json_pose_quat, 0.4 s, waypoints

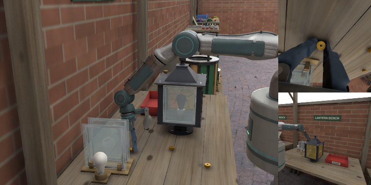R 664 71 15, -22 13 -97, -92 -35 16, 23. Base. Camera 166 1273 684, 35 -89 -29, -93 -36 -1
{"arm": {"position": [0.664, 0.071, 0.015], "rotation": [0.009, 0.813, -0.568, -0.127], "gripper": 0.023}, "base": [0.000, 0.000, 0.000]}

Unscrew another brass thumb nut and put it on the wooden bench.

{"arm": {"position": [0.654, 0.068, 0.051], "rotation": [0.015, 0.809, -0.575, -0.121], "gripper": 0.020}}
